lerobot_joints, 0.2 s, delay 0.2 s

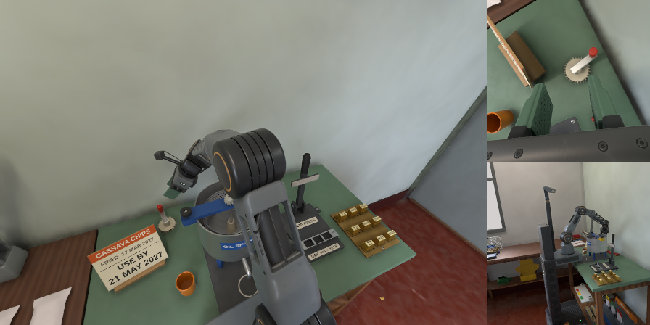R joints -2 29 99 53 50 80, 569 131 212, 20 62 -76, 93 -37 -5, 45. Torso joints 580. Base. Head -27 40. Camera 16 128 749, 68 -35 -64, -45 -89 0
{"j1.pos": -1.7, "j2.pos": 28.8, "j3.pos": 98.9, "j4.pos": 52.8, "j5.pos": 50.3, "j6.pos": 80.0, "grip.pos": 48, "t1.pos": 580.4, "forward.pos": 0.0, "left.pos": 0.0, "turn_left.pos": 0.0, "pan.pos": -27.0, "tilt.pos": 40.0}

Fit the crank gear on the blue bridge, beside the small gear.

{"j1.pos": -6.7, "j2.pos": 44.8, "j3.pos": 84.6, "j4.pos": 55.6, "j5.pos": 47.0, "j6.pos": 77.9, "grip.pos": 48, "t1.pos": 580.4, "forward.pos": 0.0, "left.pos": 0.0, "turn_left.pos": 0.0, "pan.pos": -27.0, "tilt.pos": 40.0}
